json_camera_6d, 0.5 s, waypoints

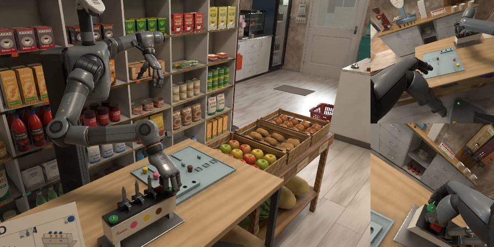R -55 229 1037, 0 92 39, 63 30 -71, 24, tips 17 26 124, 25 66 124, 6 68 124, -13 40 66. L -194 -216 1502, -34 92 21, -80 -40 45, 96, tips 17 13 122, 29 -106 123, 6 -107 125, -18 -107 121. Base. Camera 1616, 0 -92 -40
{"right": {"position": [-0.055, 0.229, 1.037], "rotation": [0.773, -0.246, 0.585, 0.635, 0.304, -0.710], "gripper": 0.024, "thumb": [0.017, 0.026, 0.124], "index": [0.025, 0.066, 0.124], "middle": [0.006, 0.068, 0.124], "ring": [-0.013, 0.040, 0.066]}, "left": {"position": [-0.194, -0.216, 1.502], "rotation": [-0.491, 0.013, -0.871, -0.802, -0.396, 0.447], "gripper": 0.096, "thumb": [0.017, 0.013, 0.122], "index": [0.029, -0.106, 0.123], "middle": [0.006, -0.107, 0.125], "ring": [-0.018, -0.107, 0.121]}, "base": [0.000, 0.000, 0.000]}

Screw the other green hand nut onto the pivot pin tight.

{"right": {"position": [-0.055, 0.229, 1.036], "rotation": [0.931, -0.144, 0.336, 0.366, 0.366, -0.856], "gripper": 0.004, "thumb": [0.019, 0.046, 0.118], "index": [0.025, 0.060, 0.122], "middle": [0.006, 0.060, 0.121], "ring": [-0.013, 0.040, 0.062]}, "left": {"position": [-0.193, -0.216, 1.502], "rotation": [-0.491, 0.014, -0.871, -0.802, -0.396, 0.446], "gripper": 0.096, "thumb": [0.017, 0.013, 0.122], "index": [0.029, -0.106, 0.123], "middle": [0.006, -0.107, 0.125], "ring": [-0.018, -0.107, 0.121]}, "base": [0.000, 0.000, 0.000]}
